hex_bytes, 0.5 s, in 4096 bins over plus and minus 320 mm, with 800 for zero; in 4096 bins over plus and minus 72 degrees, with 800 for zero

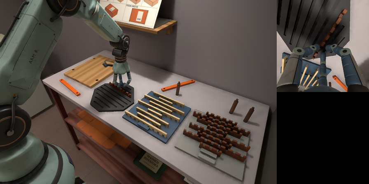R -107 540 738, -4 100 -4, 68 6 73, 18, tips 0 -19 147, 14 9 146, -13 8 146. Camera 1455, -2 63 78, 100 3 0

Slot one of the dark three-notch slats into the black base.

4DF7C97E37E08067C6DED800800800800800800800800800
